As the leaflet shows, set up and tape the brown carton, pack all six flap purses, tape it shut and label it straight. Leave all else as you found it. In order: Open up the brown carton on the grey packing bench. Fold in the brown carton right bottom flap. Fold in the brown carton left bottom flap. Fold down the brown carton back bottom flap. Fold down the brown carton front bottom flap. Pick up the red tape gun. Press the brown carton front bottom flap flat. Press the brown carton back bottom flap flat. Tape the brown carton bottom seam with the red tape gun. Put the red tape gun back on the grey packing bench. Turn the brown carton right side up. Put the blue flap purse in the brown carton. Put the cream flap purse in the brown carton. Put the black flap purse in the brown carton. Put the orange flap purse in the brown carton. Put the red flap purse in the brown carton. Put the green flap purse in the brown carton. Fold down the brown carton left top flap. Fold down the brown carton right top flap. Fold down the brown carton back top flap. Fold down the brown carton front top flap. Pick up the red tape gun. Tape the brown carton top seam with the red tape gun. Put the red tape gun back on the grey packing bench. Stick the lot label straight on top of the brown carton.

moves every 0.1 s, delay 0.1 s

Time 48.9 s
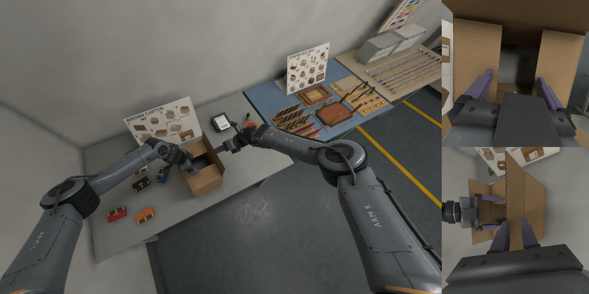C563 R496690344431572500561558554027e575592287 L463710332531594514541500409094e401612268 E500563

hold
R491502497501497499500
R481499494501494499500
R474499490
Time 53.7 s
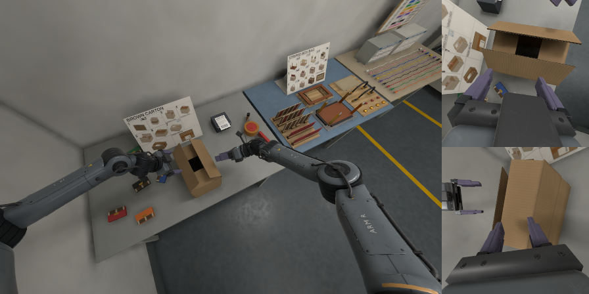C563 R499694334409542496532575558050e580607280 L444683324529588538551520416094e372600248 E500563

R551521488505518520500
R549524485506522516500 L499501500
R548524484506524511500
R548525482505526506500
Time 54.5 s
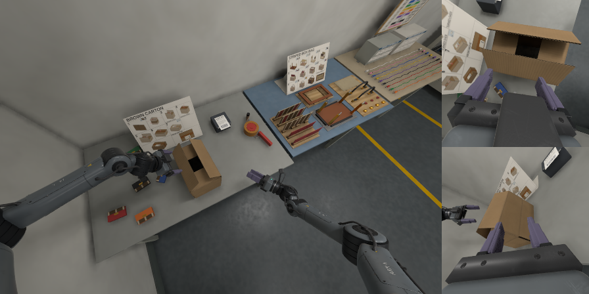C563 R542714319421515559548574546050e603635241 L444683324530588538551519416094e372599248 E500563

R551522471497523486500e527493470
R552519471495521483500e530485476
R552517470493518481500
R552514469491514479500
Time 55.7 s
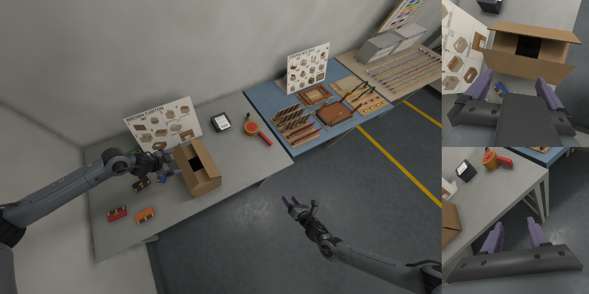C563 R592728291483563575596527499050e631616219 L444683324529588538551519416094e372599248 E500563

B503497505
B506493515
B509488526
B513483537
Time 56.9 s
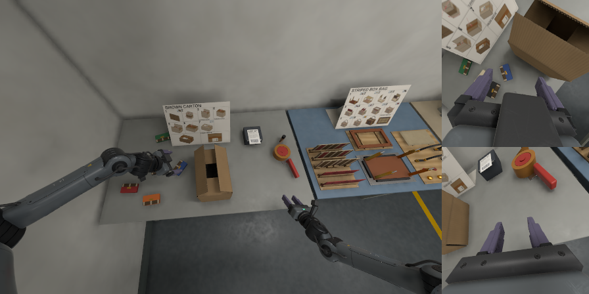C563 R593728291483563576596527499050e630616214 L445683324530588538551519416094e371599251 E500563

B529466577
B528466574
B526468570
B524470564
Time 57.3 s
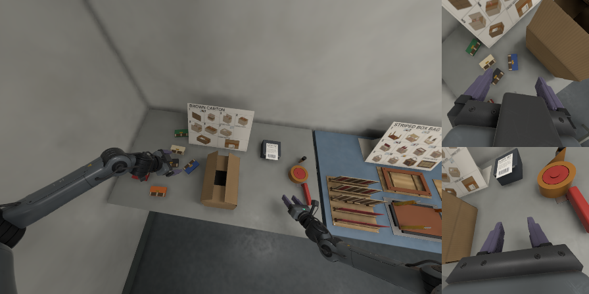C563 R593728291483563576596527499050e630616214 L445683324530587538551519416094e371599250 E500563

B521474557
B517477549
B514481540
B511486530
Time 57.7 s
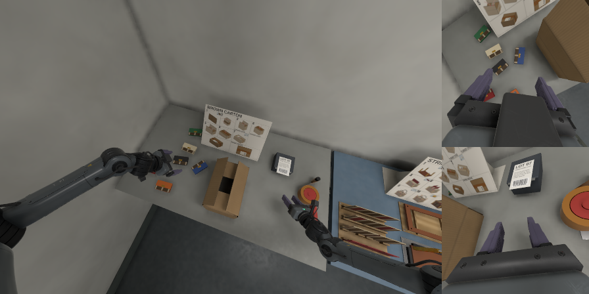C563 R593728291483563576596527499050e631616217 L445683324530587538551519416094e372599249 E500563

B507491519
B503496509
hold
hold
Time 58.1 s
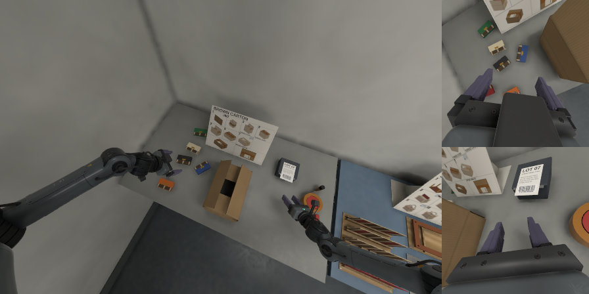C563 R593728291483563575596527499050e631616219 L445683324530588538551519416094e372599248 E500563

hold
R500500500
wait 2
R520506484500501499500
R540511467500502497500
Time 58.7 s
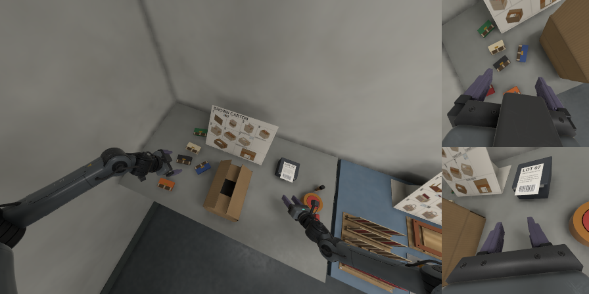C563 R593728291483563575596527499050e631616219 L445683324529588538551519416094e372599248 E500563

R551513458499504494500
R550512461498506491500
R549513461495508488500
R551515459492510487500
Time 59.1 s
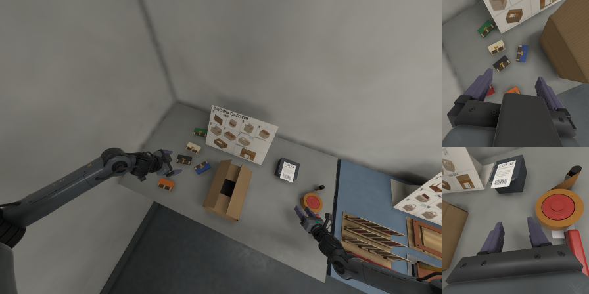C563 R612733275493566575598519493050e633615213 L445683324530588538551519416094e372599248 E500563

R550518459487509490500
R545519462484508494500
R527512477489505497500
R509504492
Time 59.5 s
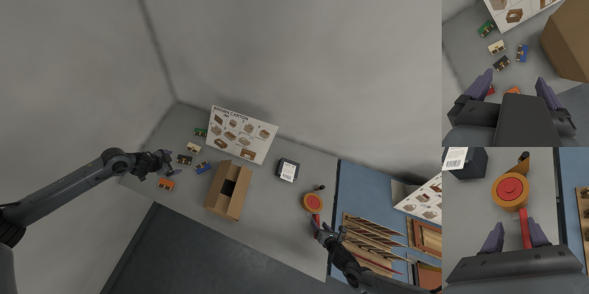C563 R633740258512578562598502479050e635612209 L445683324530588538551519416094e372599248 E500563

hold
hold
R501509506
R502519511
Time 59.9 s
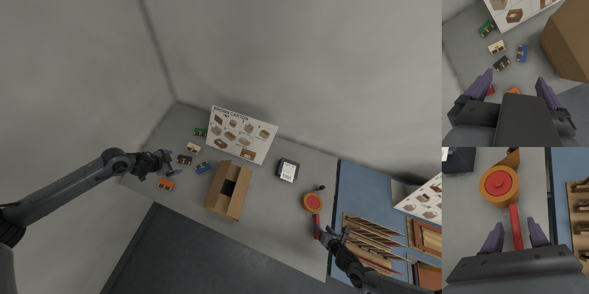C563 R636741255514580559597500477050e635611209 L445683324530588538551519416094e372599248 E500563

R502523514
R503522513
R503521512
R503519511
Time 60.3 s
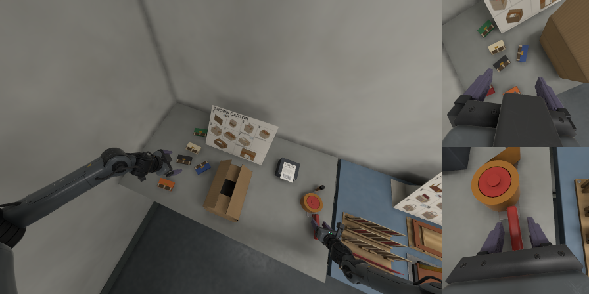C563 R637750261514580559597500478050e629620211 L445683324529588538551519416094e372599248 E500563

R502512507
hold
hold
R500500500499500500460
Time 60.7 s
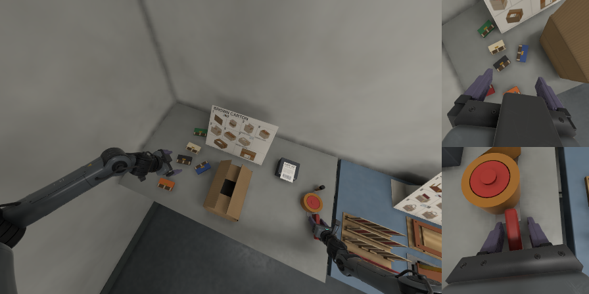C563 R638756264514580559597500478050e624626212 L445683324529588538551519416094e372599248 E500563

hold
R500500500500500500500
hold
hold
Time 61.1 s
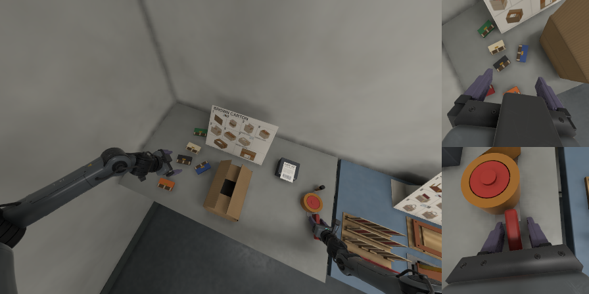C563 R638756264514580559597500477042e625626213 L445683324529588538551519416094e372599248 E500563

hold
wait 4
R501500499
hold
hold
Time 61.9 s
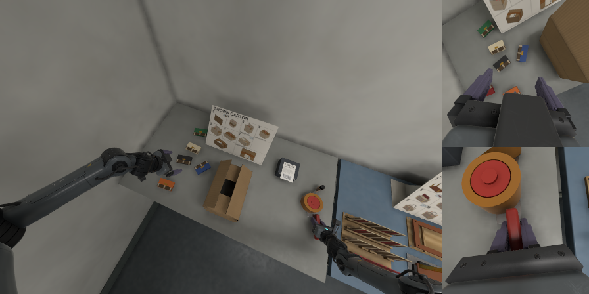C563 R638756264513580559597500478026e625626212 L444683324529588538551519416094e372599248 E500563

R500482500 L519499487508495498500
R498462502500501501500 L538497475516489495500
R493451510499504506500e533451505 L547497466515486494500
R479451519497507512500 L544494468512484494500
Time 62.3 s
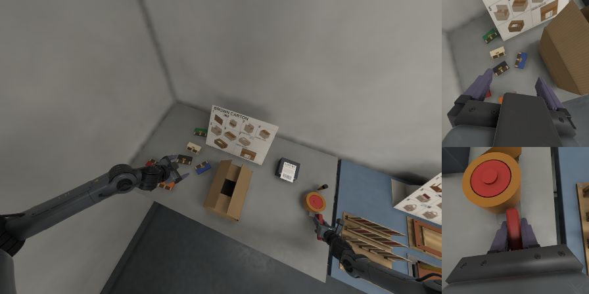C563 R637746264513581557597501476026e631617212 L455682317528580553560528426094e371603244 E500563

R467454527496510516500 L543494470507483495500
R463457527495511518500 L544497467501483495500e525533505
R461459529496512518500 L545501467496484494500
R459460531496512519500 L546505467491485494500
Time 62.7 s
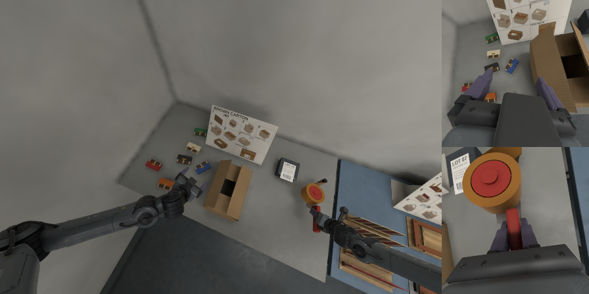C563 R623727274501588548590520460026e641598215 L474680303519574564579527445094e378615242 E500563

R457462530496512519500 L547509468487486495500
R457462531496513519500 L548513469485488495500
R456464531496513519500 L546517469482490494500
R455465531496513519500 L542519471481491494500
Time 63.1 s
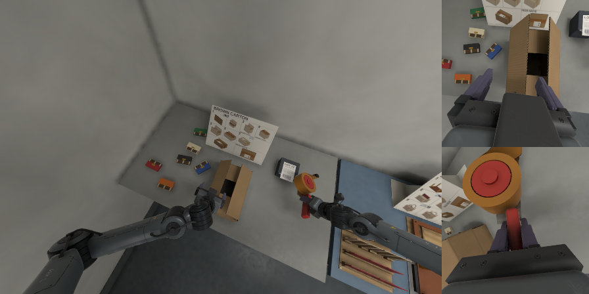C563 R604711286485590541571539441026e644591217 L495685289514585551590510458094e397636237 E500563

R454466531495513519500 L525513481488495496500
R452466532495512518500 L508503495
R450467534496512518500 L498500502500500500500
R452468532496512518500
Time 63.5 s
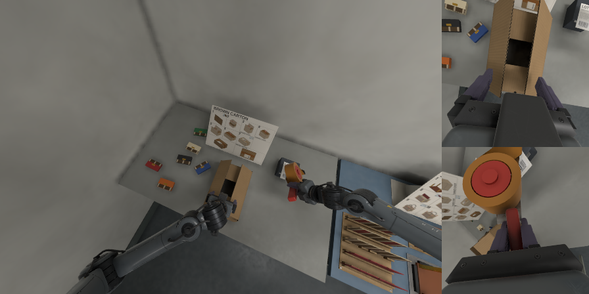C563 R583697299467587537545549425026e642592222 L503689283515591540593500463094e414648221 E500563

R454470531495512517500
R452470532495512517500e489513522
R452470532495512518500e488513522
R454470532494512518500e486514522
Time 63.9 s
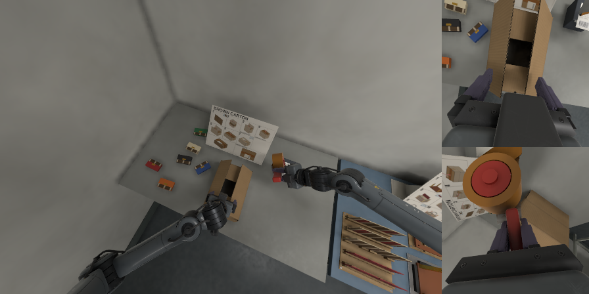C563 R562684313452580536517549414026e638598231 L503689283515591539593500464094e414648221 E500563

R454471532493513518500
R453471533493513517500
R453471532492512517500
R454470533492512517500
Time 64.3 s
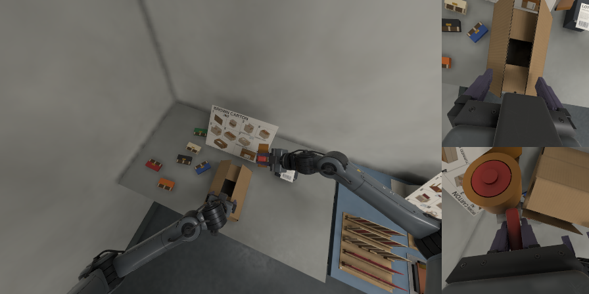C563 R541672327438569537487538408026e630605242 L504689283515591539593500463094e414648221 E500563

R454470534491512516500
R457472531490511514500
R474482519495507509500
R493494506
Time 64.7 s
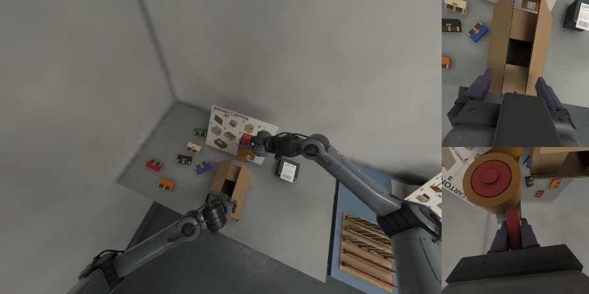C563 R522660340430560538465518408026e618612254 L503689283515591539593500463094e414648221 E500563

hold
hold
R500507498 L504511500500499500460
R500515496500499500500 L507522499500498500460
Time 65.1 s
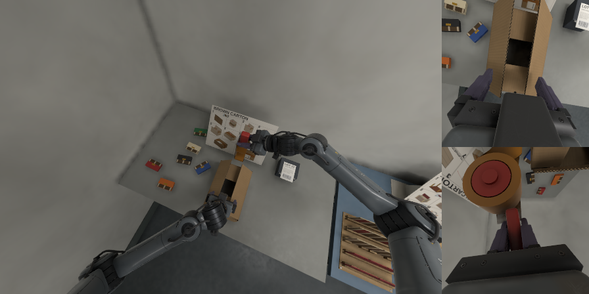C563 R522660341430559539464518409026e617612255 L504690283516591539593500464094e414648221 E500563

R500519495 L504526499500498500460
R500516497 L501526500
R500517495501499500500 L500527500500500500460
R500518495 L500527500500501500463
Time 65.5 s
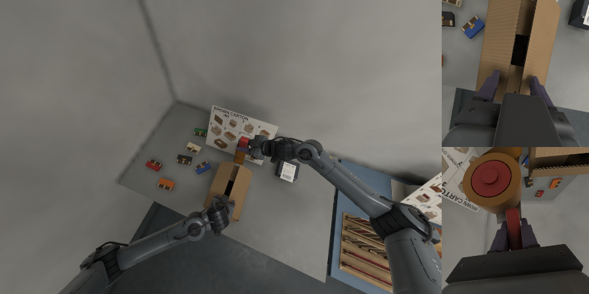C563 R521668339429559538465518408026e616615253 L506701282514591540594500466060e414647227 E500563

R500518496 L500523500
R500516496500500501500 L499518499
R501509498 L499511499
hold
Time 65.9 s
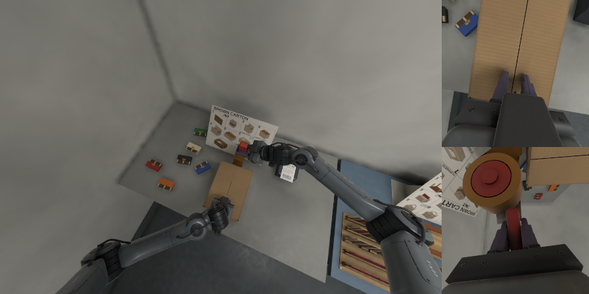C563 R521676337428558538465517408026e615618251 L506709283515590540594500465029e414646228 E500563

R500499500
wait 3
R500498500
hold
hold
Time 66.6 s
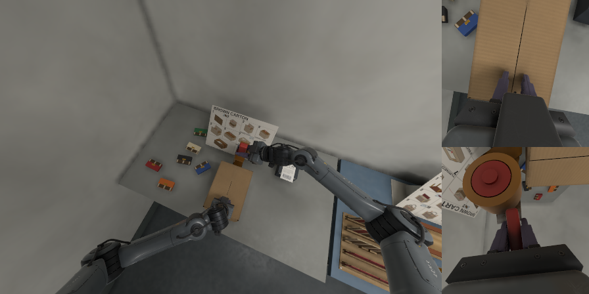C563 R521676337428558538465517408026e615618251 L506709283515590540594500465029e414646228 E500563

L499505499
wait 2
R497500487e506498495
R494499476
R495493481
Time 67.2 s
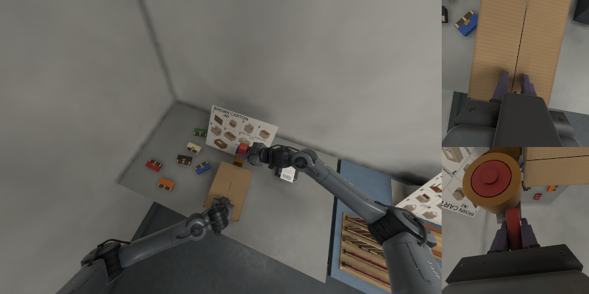C563 R520676333428558538465518408026e616618250 L506709282515590540594500465030e414646228 E500563

R497486490
R497482495
R498482495
R498482495
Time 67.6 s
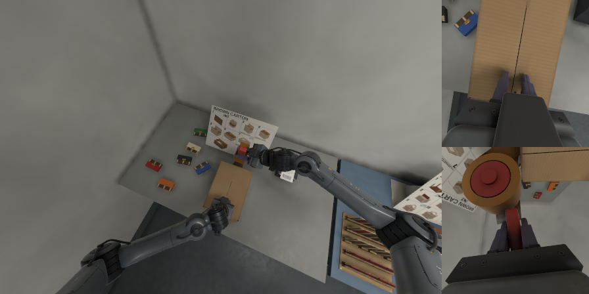C563 R520670331429558541465522409026e619617248 L506709282515591540594500465030e414646228 E500563

R497481496
R496479495497499501500
R495480492498499501500
R495490486501499500500
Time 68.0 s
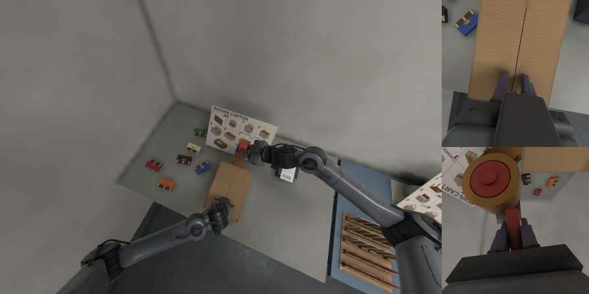C563 R519661330429558540466521409026e621614248 L506709282515590540594500465030e414646228 E500563

R494501481506499498500 L499504500
R489505468509500497500 L499497505502504500500
R484506455509500497500 L498489512503511499521
R481507449508499497500 L487488515502522499500e485498486
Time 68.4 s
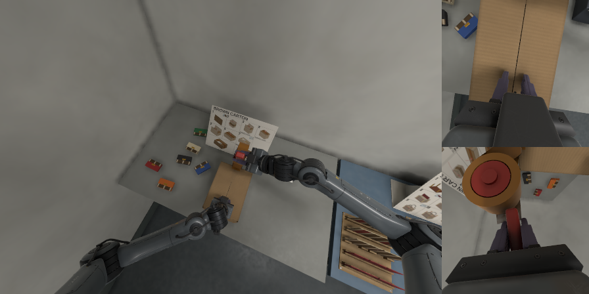C563 R516660320432556547467534412026e623614243 L506708284517590541592500460030e413646228 E500563

R482504452510499497500 L474493513501532499540e480496484
R481505452511500497500 L468497513500538500540e478491498
R480507451511500496500 L469499510500541500540e479486517
R481507450509499497500 L478500507499542500531
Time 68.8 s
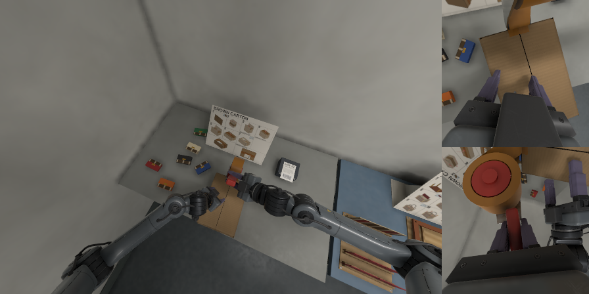C563 R508663298435552555469549418026e625620231 L495705290535589529562501422070e406644225 E500563

R481507450508499498500e489521470 L488502504499541500500
R482507449507500497500e485522467 L497503502499539500500
R480507449506500498500 L500504500500535500500
R480507449506499498500 L502505500500523500500
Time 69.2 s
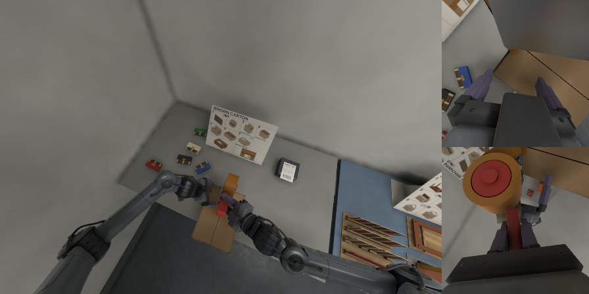C563 R500666276437547562472561426026e620630217 L490706291545589503507500400094e402638239 E500563

R480509449506499498500 L503508498499511500500
R480509448506500498500 L502510498
R480508450505500498500 L501510499500501500500
R485505465502499500500 L500509501
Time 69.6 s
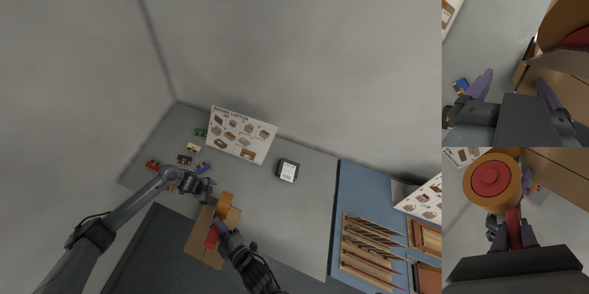C563 R492670255440542569475572435026e609638198 L491709290546589494490499400094e406636245 E500563

R493503484
hold
hold
R496498502494503503500
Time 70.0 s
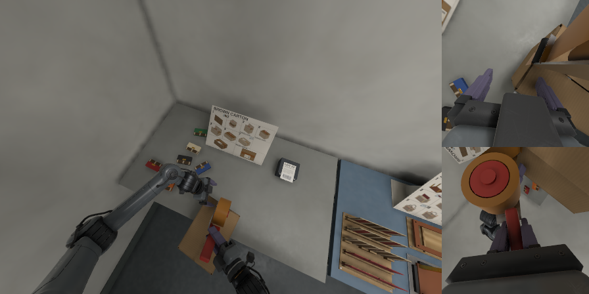C563 R490670250441540570476575438026e605640192 L491709290545589492489497401094e407636246 E500563

R495493508493508504500
R494491510494510504500
R494491510495509503500
R493495501496505503500
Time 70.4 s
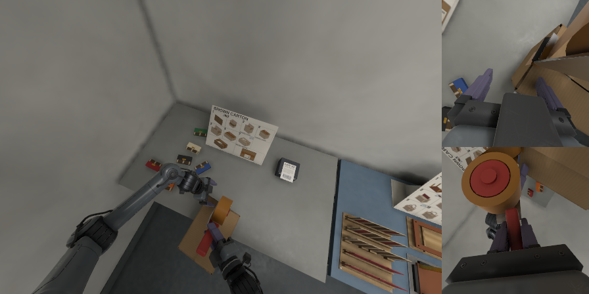C563 R489667254449542575466570437026e599643188 L491709290545589492489497401094e407636246 E500563

R492500492496502503500
R492504486496500503500
R492504487496500503500e496501498
R495504492
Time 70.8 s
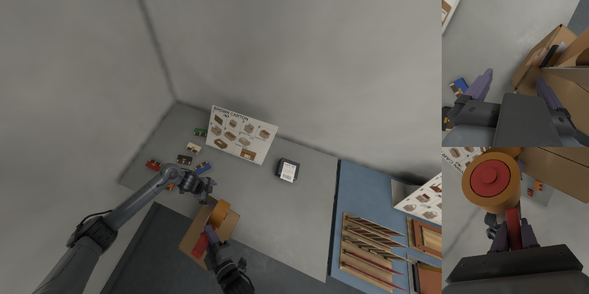C563 R485667251450543575463568436026e593644184 L491709290545589492489497401094e407636246 E500563

hold
hold
hold
R495502492495499503500
R491501486494500504500
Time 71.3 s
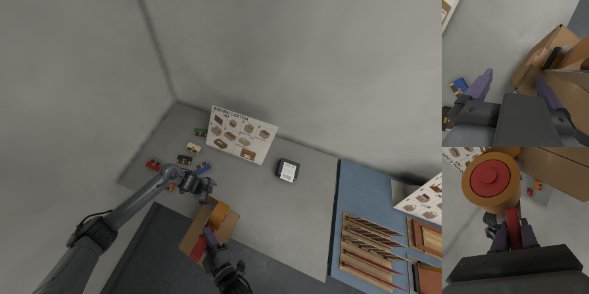C563 R485667249451543576463568437026e592645184 L491709290545589492489497401094e407636246 E500563

R488501483493500504500
R489501485 L501504502
R493502491495500503500 L497495503503498500500
R497503496 L490484502502496498500
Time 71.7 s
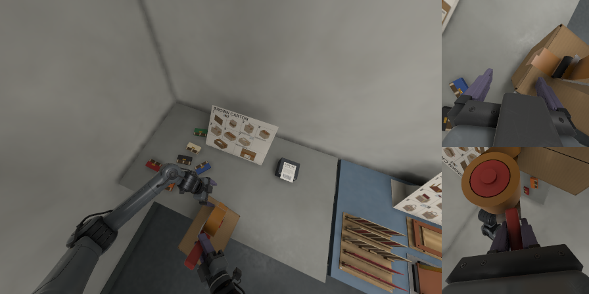C563 R481666244450545574462565435026e588645180 L491709290545589492489497401094e407636246 E500563

L477475488496491493500
L465475470489485490500
L459482458486483490500
L460488454486483491500
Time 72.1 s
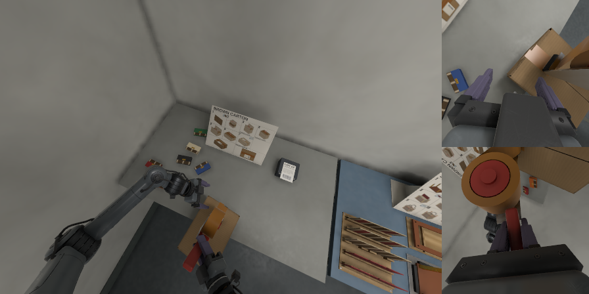C563 R480666243450545574461565435026e587645179 L482700285553584493503490401094e395634237 E500563

L461494452487483493500
L463500450487483496500
L465505448488484498500
L468509447489485500500
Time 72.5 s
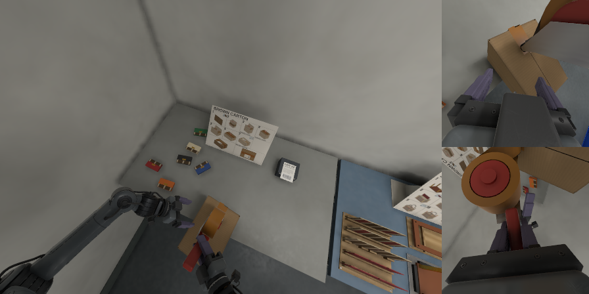C563 R480666243450545574461565435026e587645179 L465697264563577492526470408094e376625215 E500563

L472514446490485502500
L477518445490485503500
L483522444491486505500
L491525445492486507500
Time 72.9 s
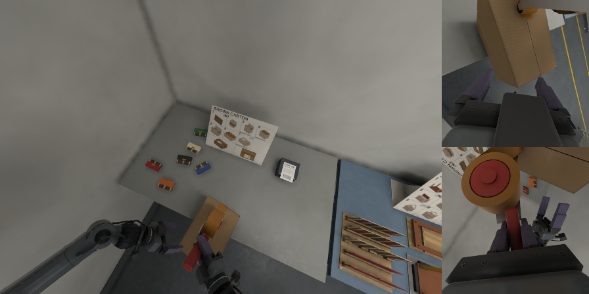C563 R480666243450545574461565435026e587645179 L452703241563578494546457423094e366610197 E500563

L506528449494486510500
L521530456496487512500
L538527469499488512500
L545522481500490512500
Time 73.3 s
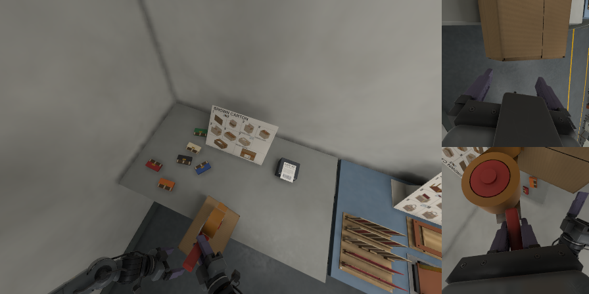C563 R480666243450545574461565435026e587645179 L454715219552585499567458438094e369610184 E500563

L530512491500495508500
L510504497
hold
hold
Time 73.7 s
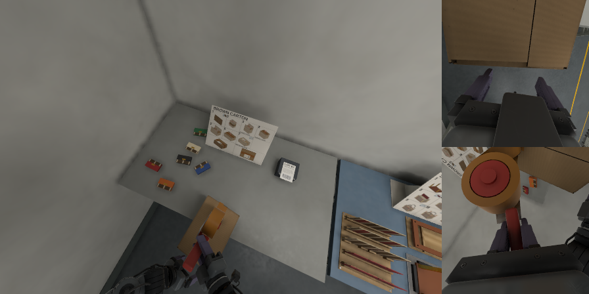C563 R480666243450545574461565434026e587645179 L467721214542591503577467445094e380620174 E500563

hold
hold
L501505504
L503511508
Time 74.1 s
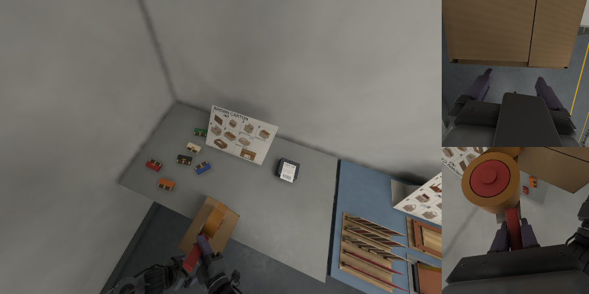C563 R480666243450545574461565435026e587645179 L467721213542591503576467445094e380620175 E500563

L505513509
R500503500 L506511509
R504502508 L508507513
R509502517495499503500 L511502518501499500500
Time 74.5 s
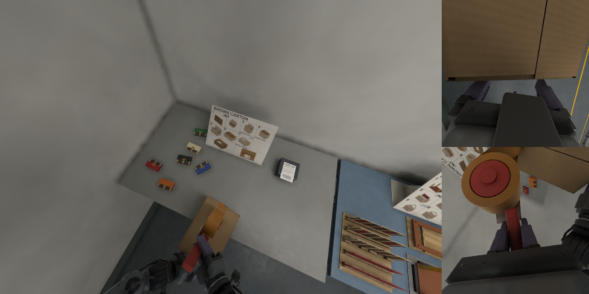C563 R480666243450545574461565434026e587645179 L469726217542591503576467445094e384625176 E500563

R513501523 L513500523
R513502524496499502500 L513499523500499500500
R512502525496498502500 L513499522500498500500
R512502525496498503500 L513499522
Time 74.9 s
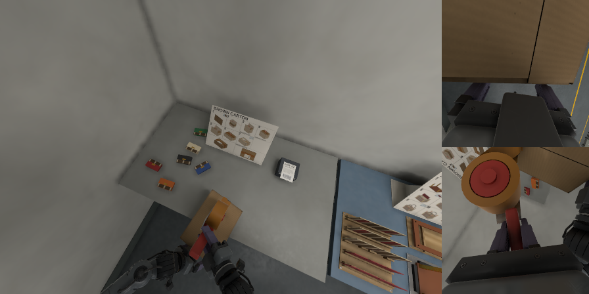C563 R485665252448546572461562432026e593645186 L473727225541591504577467446094e388631179 E500563

R513502524496499502500 L514499522501498499500
R513502524496499502500 L513500523
R512502524496498502500 L512500523500498500500
R513502525496498502500 L513499523
